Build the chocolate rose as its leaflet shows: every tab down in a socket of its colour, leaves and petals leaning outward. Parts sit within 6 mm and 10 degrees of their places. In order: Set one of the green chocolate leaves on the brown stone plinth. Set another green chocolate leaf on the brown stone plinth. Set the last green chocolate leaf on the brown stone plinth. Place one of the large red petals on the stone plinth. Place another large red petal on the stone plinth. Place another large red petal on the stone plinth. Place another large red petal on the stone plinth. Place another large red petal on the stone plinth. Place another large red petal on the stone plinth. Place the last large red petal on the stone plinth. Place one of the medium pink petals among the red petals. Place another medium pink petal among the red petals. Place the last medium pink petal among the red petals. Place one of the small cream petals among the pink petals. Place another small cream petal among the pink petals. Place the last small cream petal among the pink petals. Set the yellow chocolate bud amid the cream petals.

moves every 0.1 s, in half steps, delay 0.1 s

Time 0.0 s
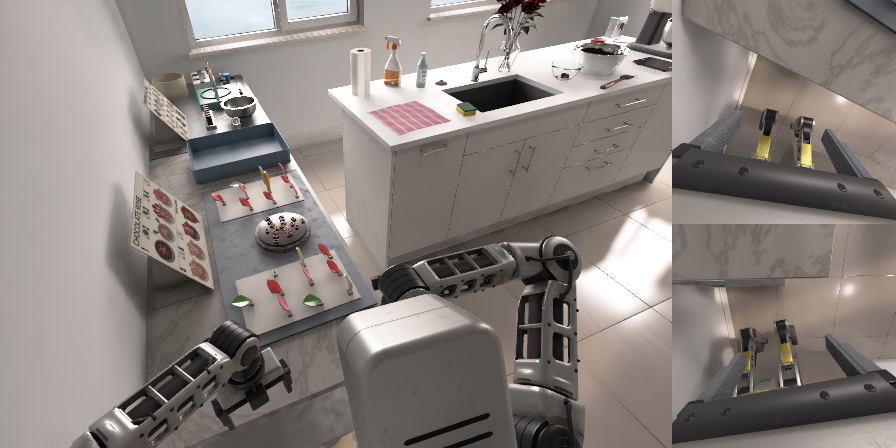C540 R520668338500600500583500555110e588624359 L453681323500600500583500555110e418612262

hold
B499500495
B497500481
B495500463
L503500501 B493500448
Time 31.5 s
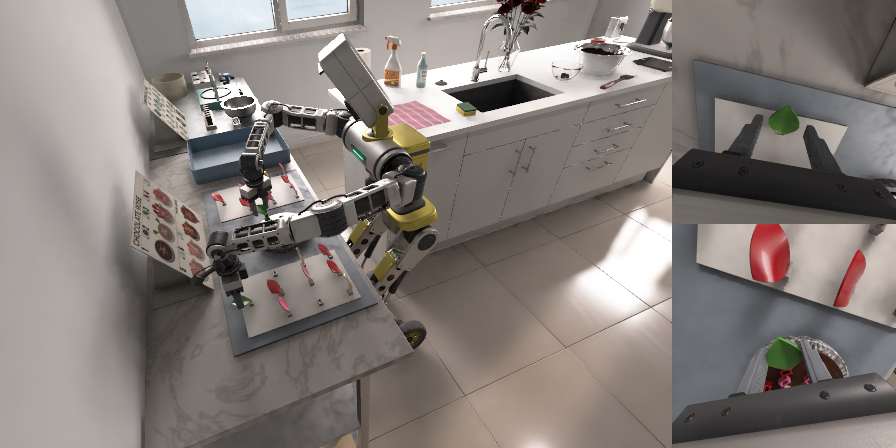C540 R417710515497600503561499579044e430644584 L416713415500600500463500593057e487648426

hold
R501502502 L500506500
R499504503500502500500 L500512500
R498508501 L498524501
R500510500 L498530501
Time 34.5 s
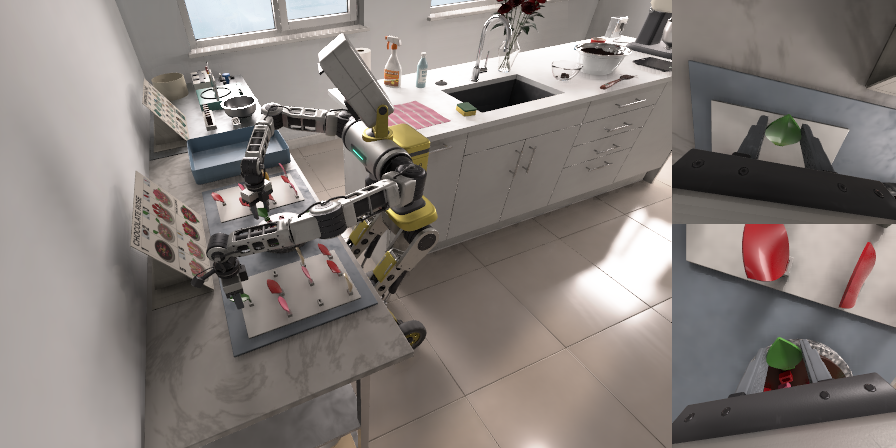C540 R417714516497600503562499578044e430646584 L416715415500600500463500593044e487650426

hold
hold
R498494501500498500500e501488497 L502496504500498500500
R495484504500494500500e502486506 L503486512500494500500
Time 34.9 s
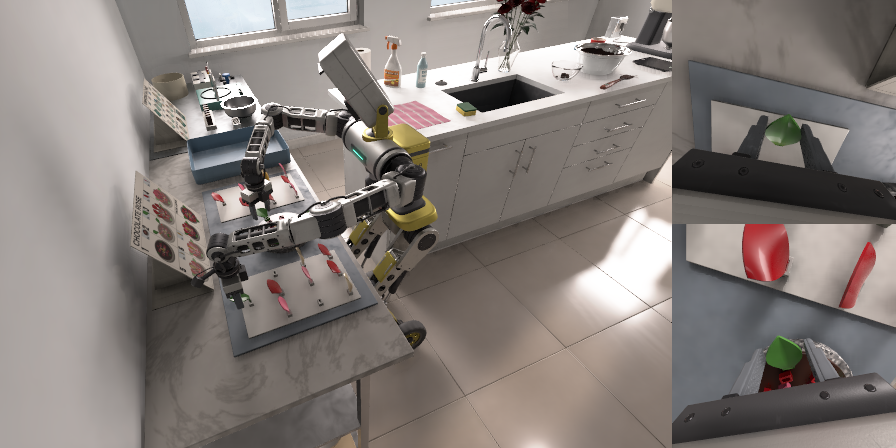C540 R417714516498600503562499578054e430646584 L416715415500600500463500593044e487650426

R487464510500484500505 L509476527500486500500
R477446518499470498500 L515472548500474500500
R464446528498454496508 L522478573500462500500
R453466537500438496500 L530488598500450500500e519460488
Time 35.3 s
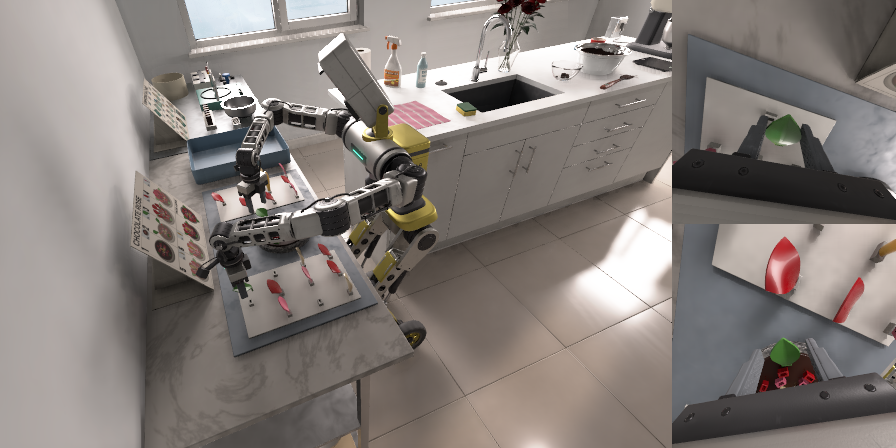C540 R414705518498600502548499588067e431642586 L418710422500600499450501586044e489646423

R444484543501428497505 L534498614500440500500e512460497
R441494546499422498500 L537500621500436500500e503464507
R444498543498426496500 L538500623500436500500e494468518
R451500538499436498500 L537500621500436500500e487468527
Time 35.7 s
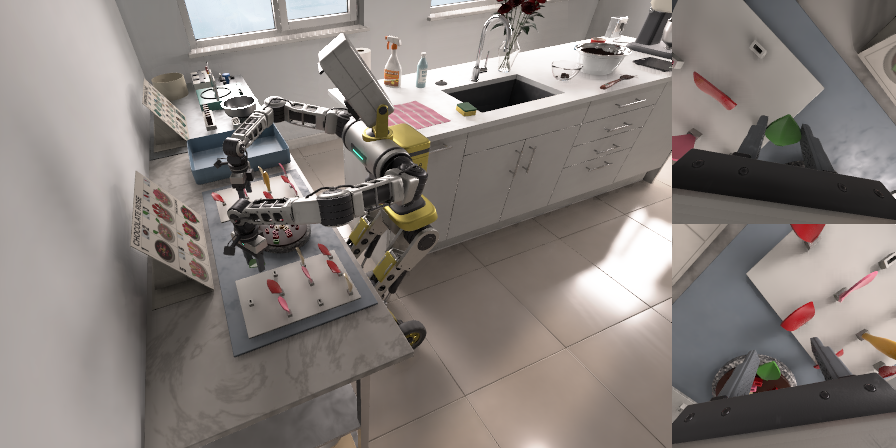C540 R402702528499600501497499600072e432642592 L426710447499600498418501557044e492637422

R462500529498450501500 L534500607501442502500
R475500519498466501500 L528500588501452502500
R485502511500480500500 L520500565500464500500
L512500540500476500500
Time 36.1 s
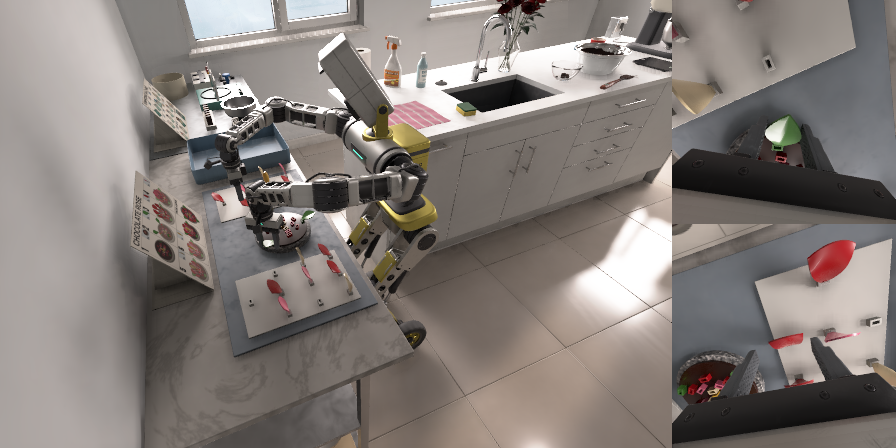C540 R395702533500600500465500594072e433644595 L433710468499600497402500522044e489631428

R498500501500498500500 L507500521500488500500
hold
hold
hold
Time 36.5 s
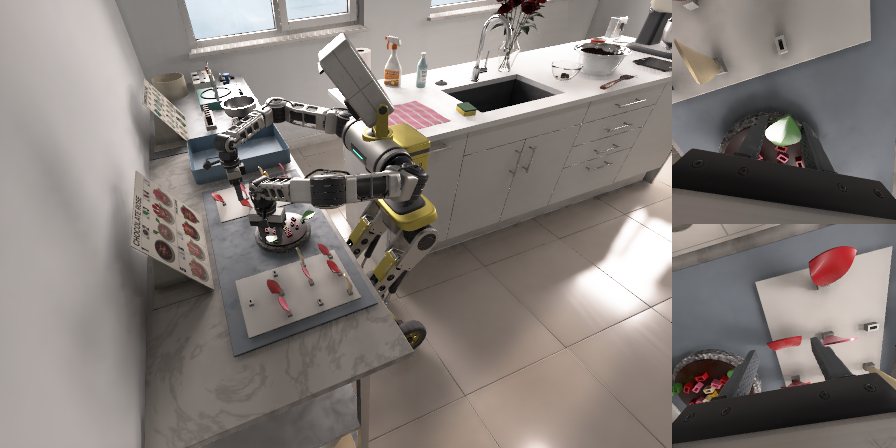C540 R394702534500600500463500593072e433644595 L434710472500600497401500514044e488630431

R500504500 L501500502500498500500
R500512500 L502500506500496500500
R500526500502498499500 L502500506
R500536500 L502502506500498500500
R501542497
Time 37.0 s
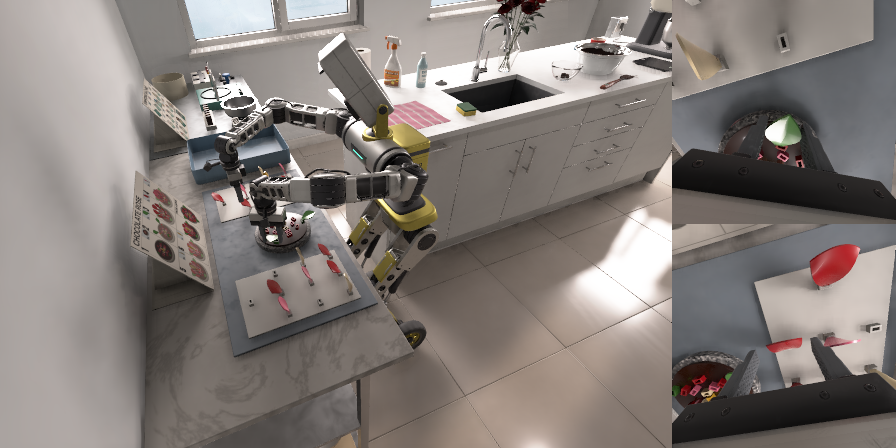C540 R394705534500600500462500593072e432645595 L435710473500600497401500512044e487630431

R500540500 L501504502500498500500
R500528500 L500506500
R500516500 L500510500
L500514500
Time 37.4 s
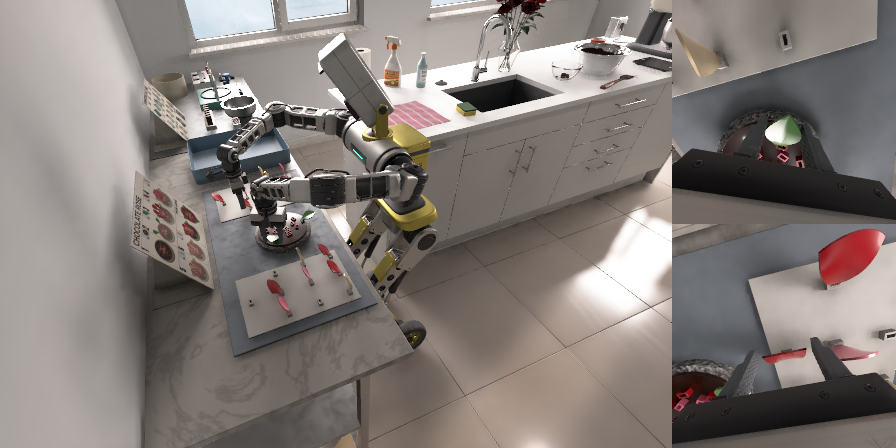C540 R394712534500600501462500593072e432648594 L435711473500600497401500511044e487630431

L498514501
L498514501
L500510500
hold
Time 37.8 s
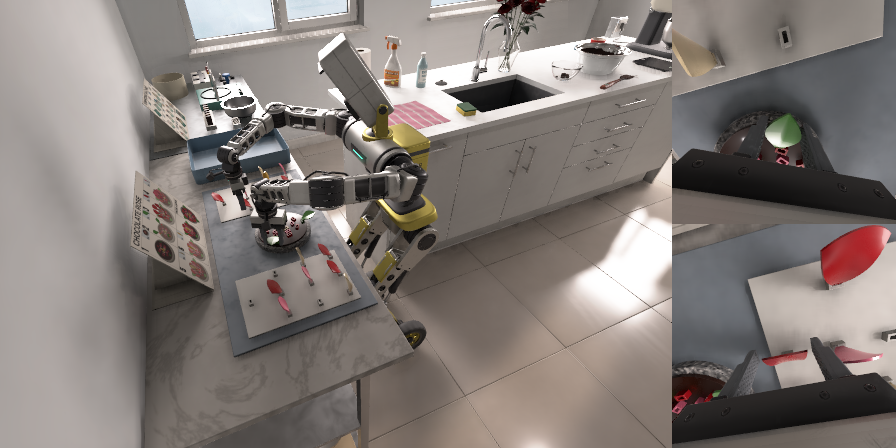C540 R394713534500600501462500593072e432649594 L435713474500600497401500511044e486632432

hold
hold
R500500500500500500483
hold
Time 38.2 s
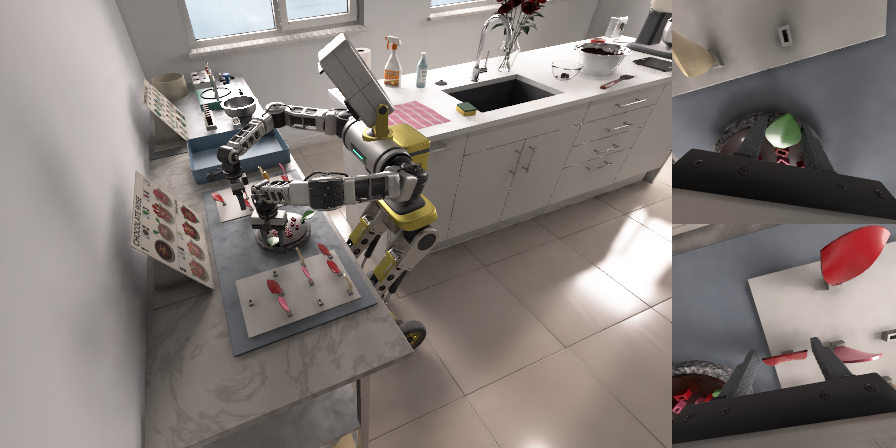C540 R394713534500600501462500593072e432649594 L435714474500600497401500511044e486632432

hold
hold
R500498500
R500492500500500500496
R500484500
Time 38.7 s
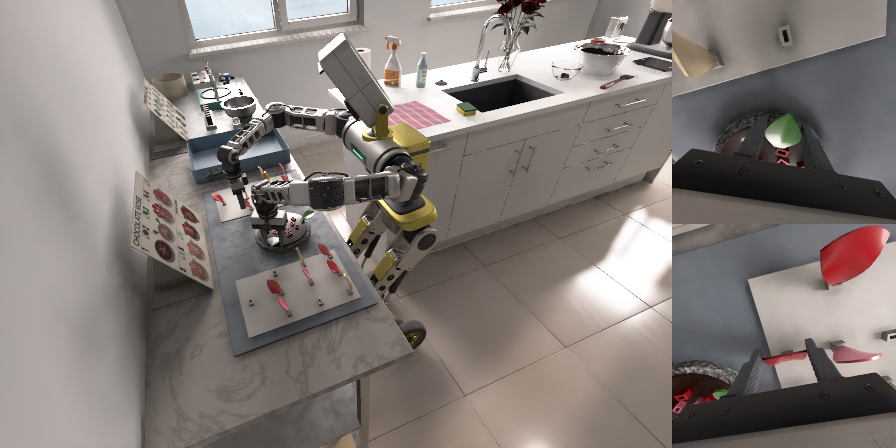C540 R394713534500600501462500593058e432649594 L435714474500600497401500511044e486632432

R500478500
R499480498
R497486499
hold
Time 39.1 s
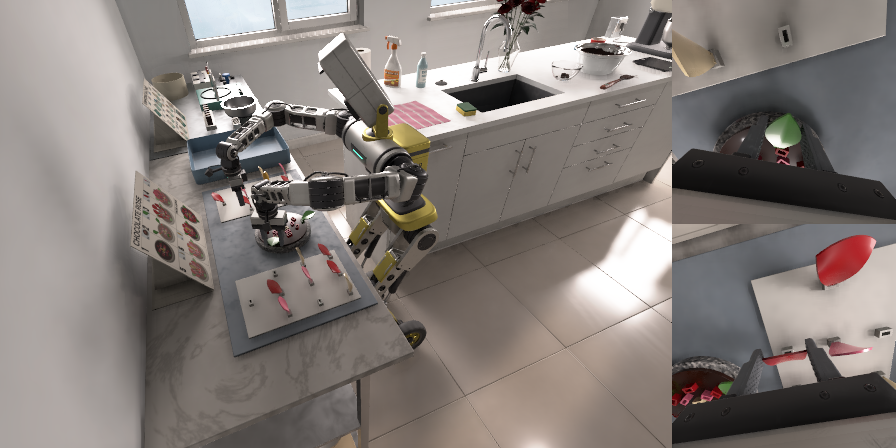C540 R394709533500600500462500593058e432647594 L435714474500600497401500511044e486632432

R500498500
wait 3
L500498500
L500492500
L500484500
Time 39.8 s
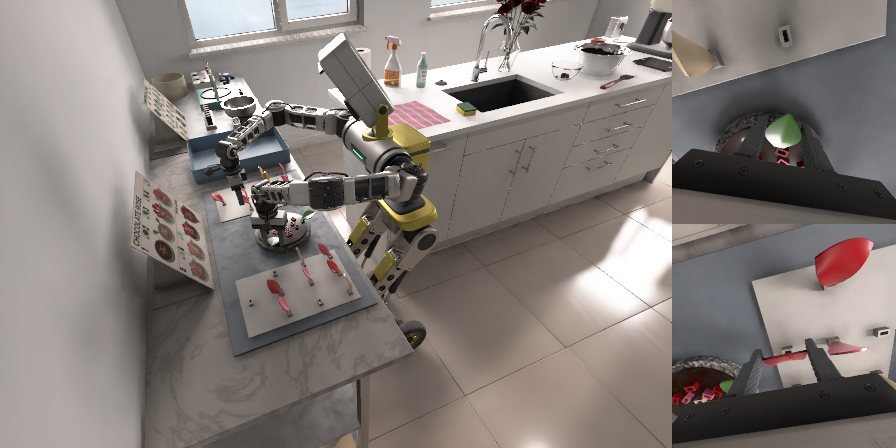C540 R394708534500600500462500593058e432647594 L435714474500600497401500511044e486632432

L500480500
L500482500
L500488500
hold
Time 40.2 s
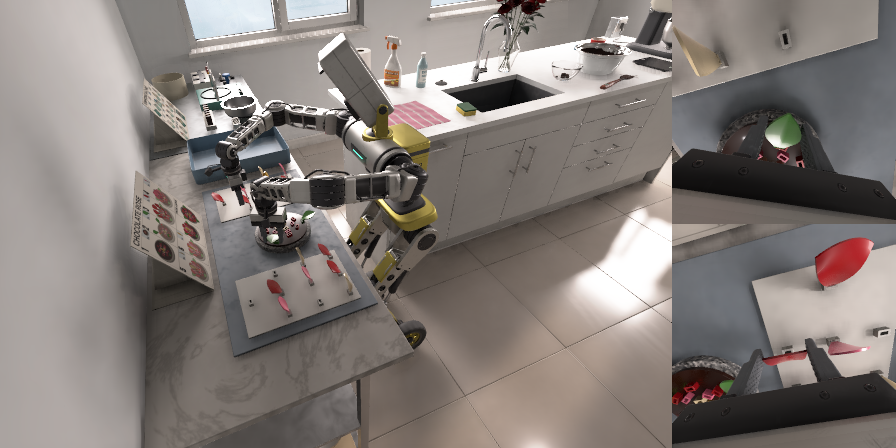C540 R394708533500600500462500593058e432647594 L435710473500600497401500511044e487631431

hold
hold
L499500498498502501500
L498500496494502502500
L498500494489502505500e497484514
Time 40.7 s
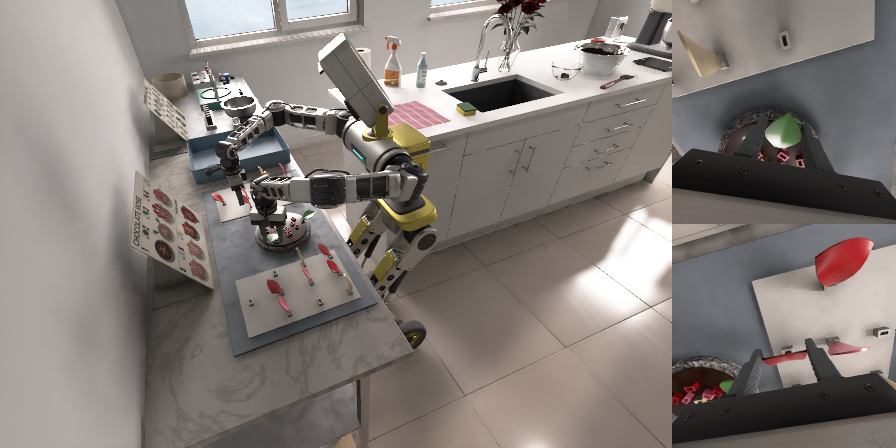C540 R394709533500600501462500593058e432647594 L435710473499600496401500512044e487630431

L497500493486504504500
L497500493488504503500
L498500494492502501500
L501502497
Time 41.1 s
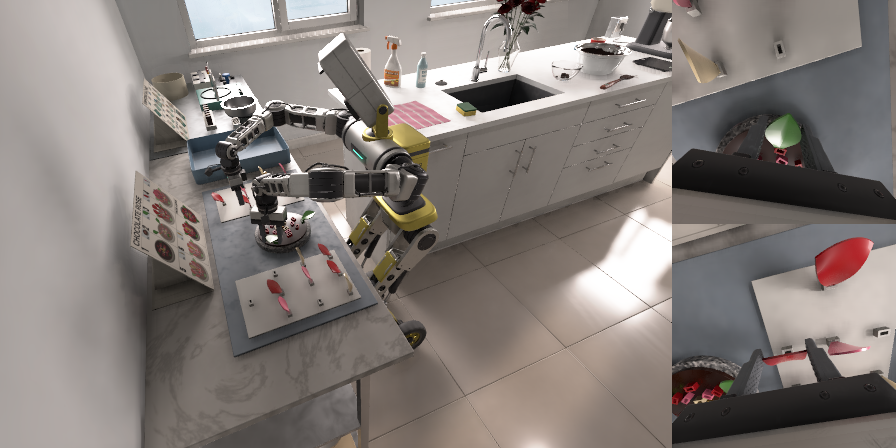C540 R394709534500600501462500593058e432647594 L434710472496599488401498514044e487628434

L500504500
L500508500
L500510500
L501512502
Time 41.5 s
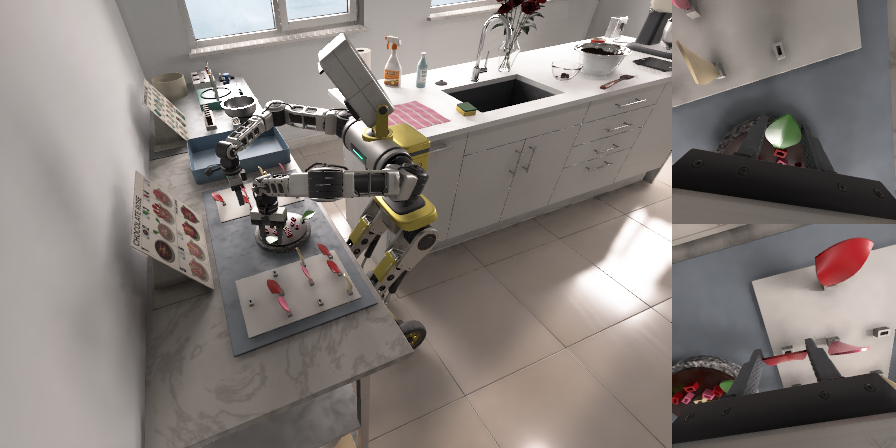C540 R394708534500600500462500593058e432647594 L434711472496599487401498514044e486628435

L501514502
L501514502
L502514504
hold
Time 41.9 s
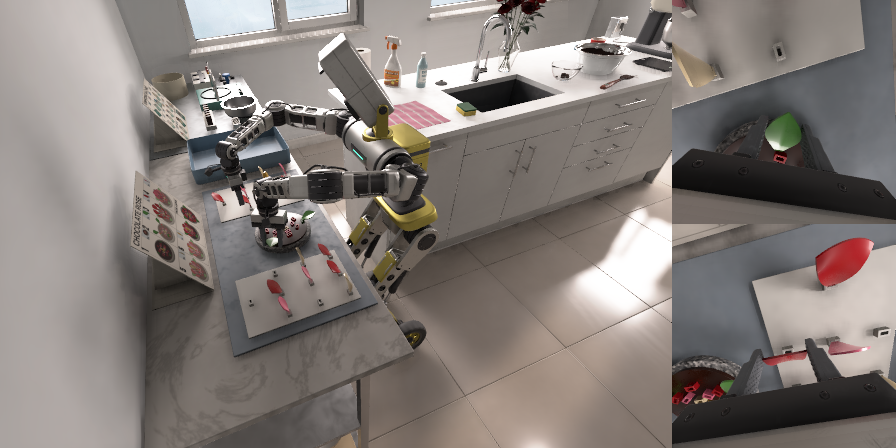C540 R394708533500600501462500593058e432647594 L434713471496599486401498514044e486629435

hold
hold
L501504508498502501500
L501502508496502502500
L500498506492500501500
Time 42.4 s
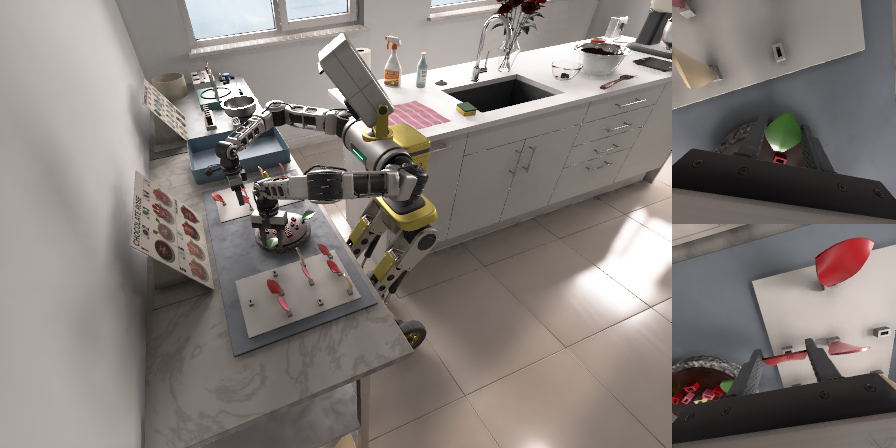C540 R394708533500600501462500593058e432647594 L434713470496599485401498514044e485629435

L502496504487500501500
L502496504487500501500
L501498502492500501500
hold
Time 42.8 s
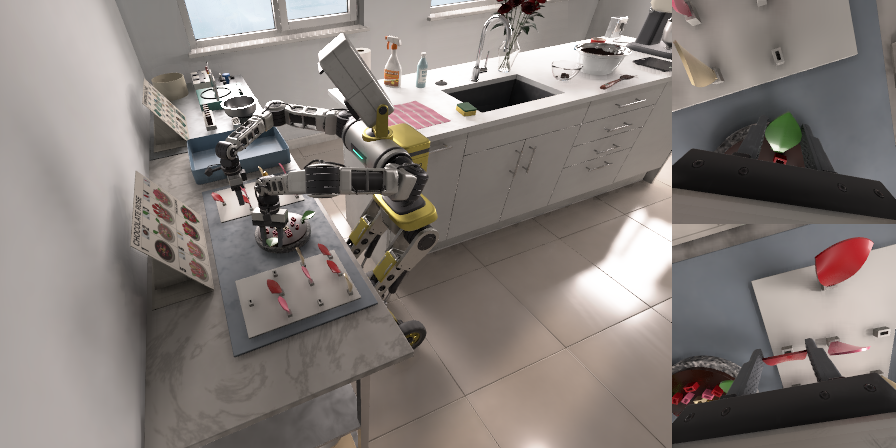C540 R394709534500600501462500593058e432647594 L434713471495597477401498514044e484627439

L501504502
L501508502
L501510502
hold
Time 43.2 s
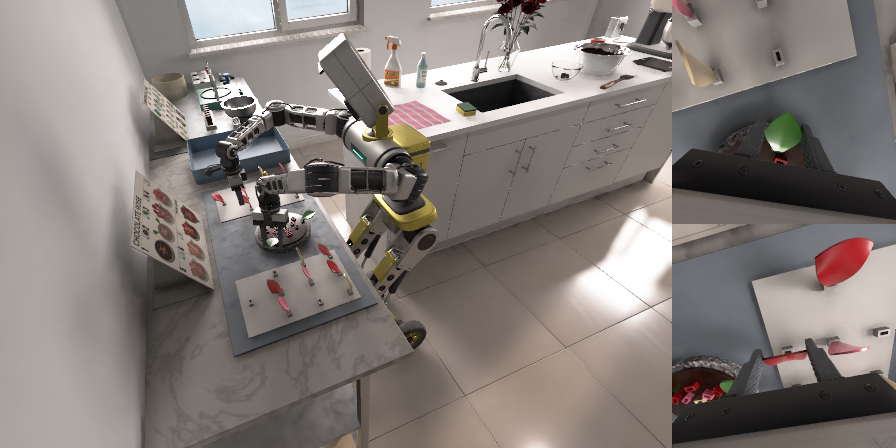C540 R394708533500600501462500593058e432647594 L434713471494597475401498514044e484628439

hold
L501500502496500502500
L501498502492500501500
L501496502487500501500
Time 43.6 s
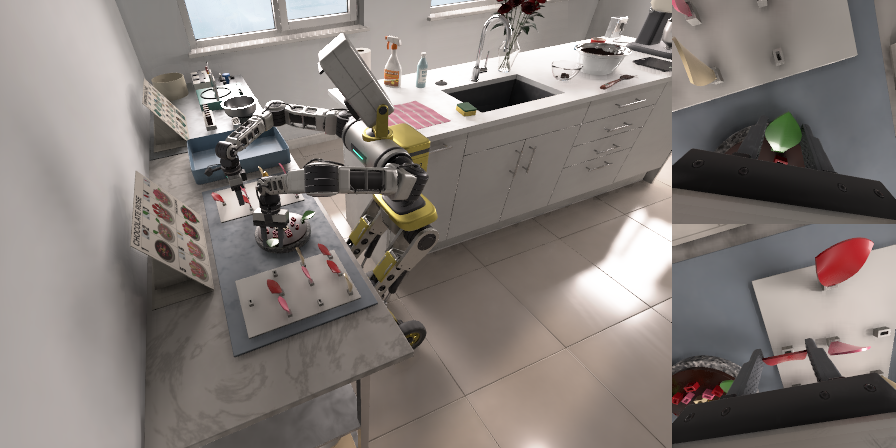C540 R394708533500600501462500593058e432647594 L434714471494596474401497514044e484628440

L499496503484500502500
L499496503486500502500e493488529
L500496500490500502500
L500498500
